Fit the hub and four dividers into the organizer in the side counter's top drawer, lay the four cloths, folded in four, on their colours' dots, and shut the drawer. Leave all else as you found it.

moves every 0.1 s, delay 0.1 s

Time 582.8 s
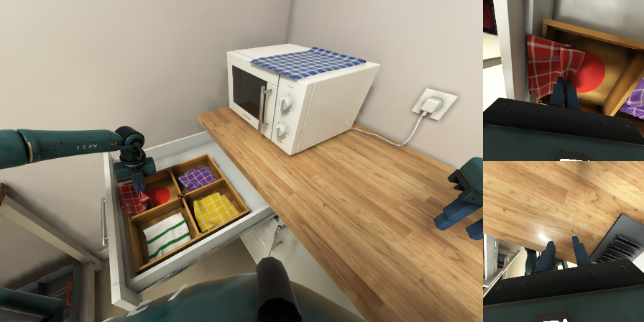C542 R593574287500600500592500461034e636535228 L413630352482598488584522551004e392543300 E508542

L510512506496500507500
L509508505495500509500
L507505504494500510500
L505503504494500511500
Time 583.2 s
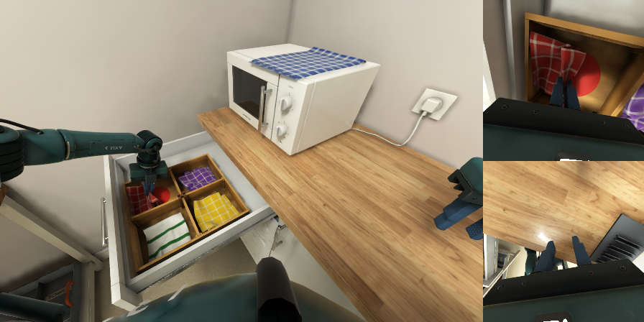C542 R593574287500600500592500461034e636535228 L417635354471594482580534549004e403547307 E508542

L505502504493500512500
L505501504493500512500
L506502503493500512500
L506501503493500512500
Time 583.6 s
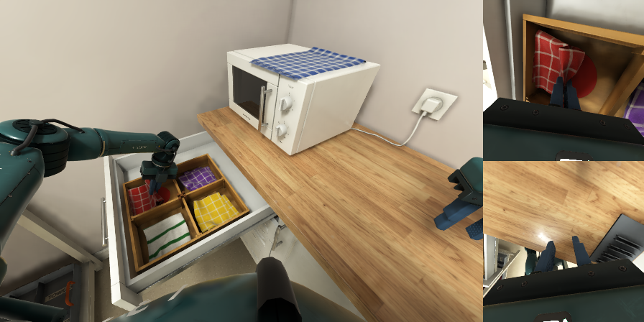C542 R593574287500600500592500461034e636535228 L419636356456586473573552545004e415551314 E508542

L506500504493500512500
L506500504493500512500
L505501503495500509500
L504500502497501506500
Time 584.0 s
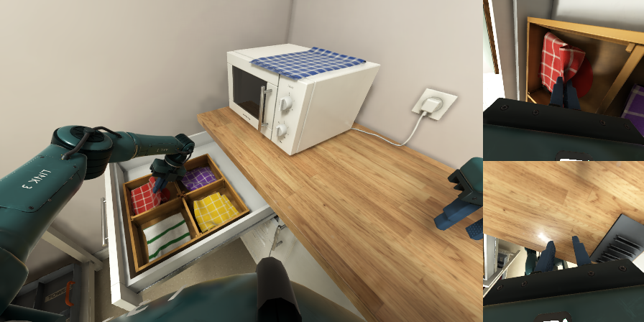C542 R593574287500600500592500461034e636535228 L422636357443574465563567539004e430558317 E508542

L502499501498501504500
hold
hold
hold
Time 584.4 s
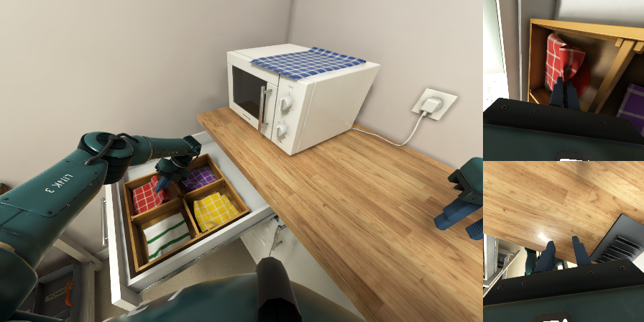C542 R593574287500600500592500461034e636535228 L423636358439571464560571536004e433559317 E508542

hold
L502501502
L504502503
L504502502
hold
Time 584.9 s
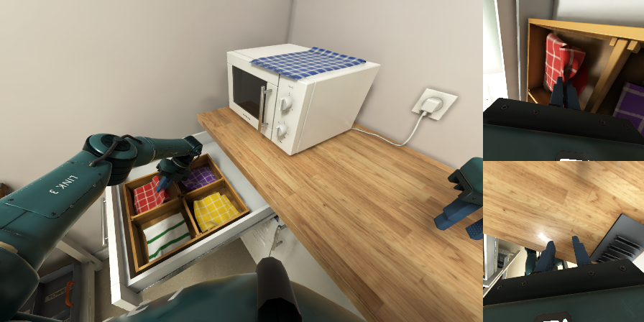C542 R593574287500600500592500461034e636535228 L424637358439571464560571536004e435560317 E508542

hold
hold
L500499500500500500510
L499498500500500500506
L499498499
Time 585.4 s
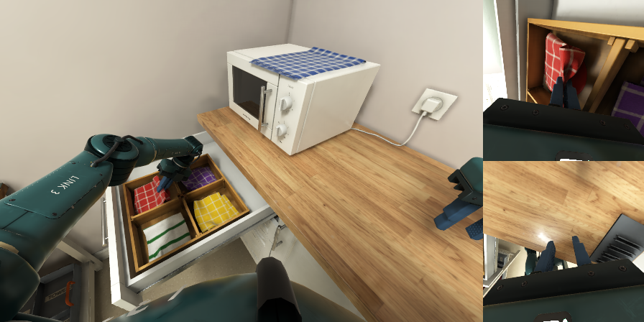C542 R593574287500600500592500461034e636535228 L424636358439571464561571536011e435560317 E508542

L499499499
L499499499500499500506
L499498500
L499499500
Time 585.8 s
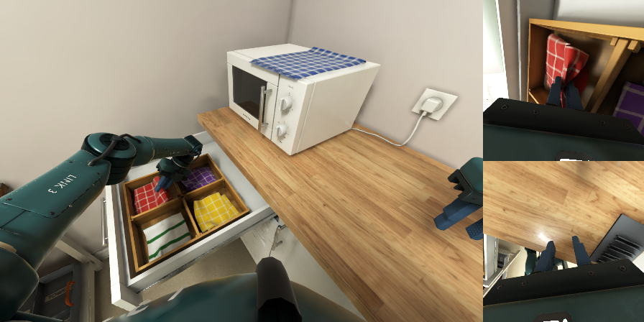C542 R593574287500600500592500461034e636535228 L424636358439571463560571537016e434559317 E508542

hold
hold
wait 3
L502497501
L505493503
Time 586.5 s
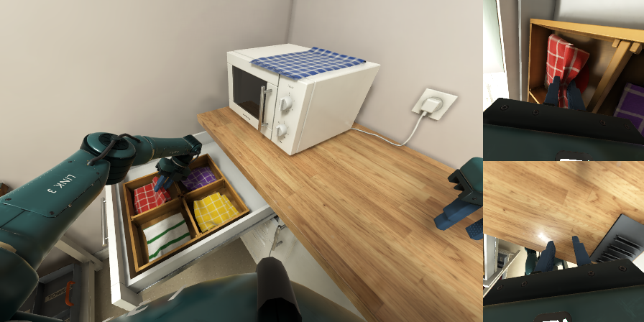C542 R593574287500600500592500461034e636535228 L423636358440571463560571537016e434559317 E508542

L509490505
L511488506
L511487507500500499500
L510486507
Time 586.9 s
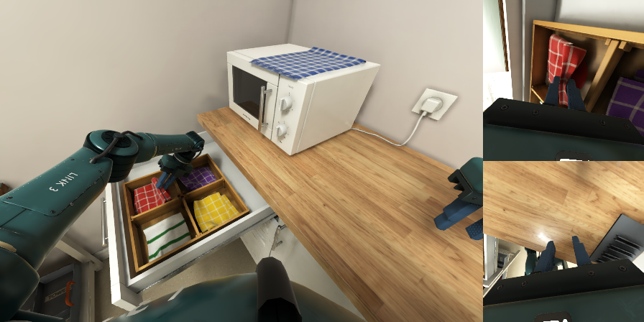C542 R593574287500600500592500461034e636535228 L426632360440571463560571537016e436558318 E508542

L510486507501500498500
L510486506502500498500
L510486506502500498500
L509487505502500497500
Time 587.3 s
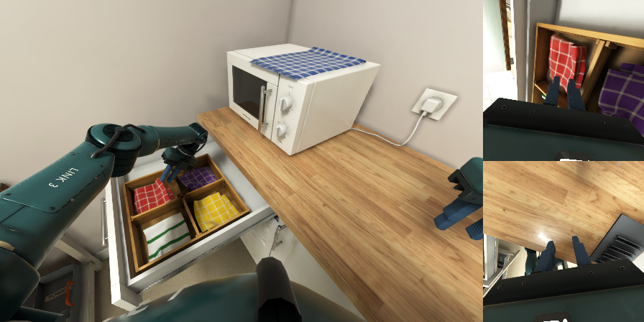C542 R593574287500600500592500461034e636535228 L431626363441573464562569538016e438555319 E508542

L505487503503501494500
L498487500505500491500
L495487497506500490500
L495487497507500489500e463475493
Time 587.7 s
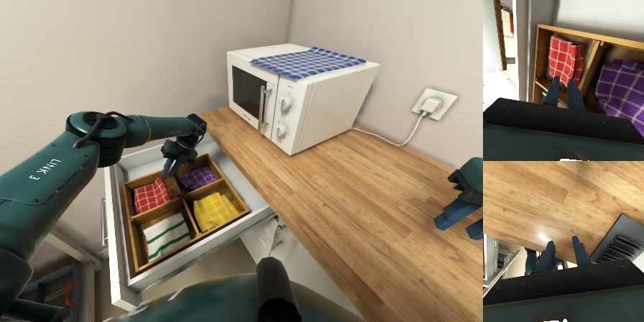C542 R593574287500600500592500461034e636535228 L432620364449580469569560542016e427546318 E508542

L496486497507500489500
L495486497506499489500
L495487497506500488500
L496487497506500489500
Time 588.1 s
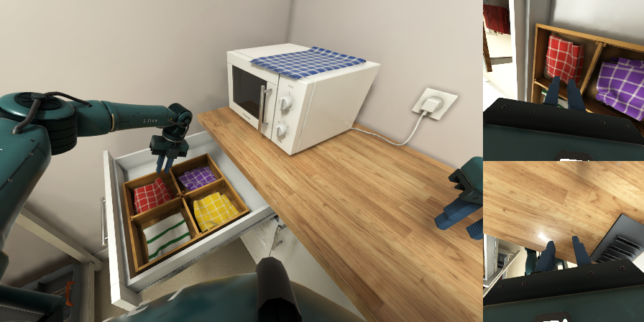C542 R593574287500600500592500461034e636535228 L430613362463590477577544547016e413537313 E508542

L497489498505500491500
L498492499504500494500
L499497499502500497500
hold
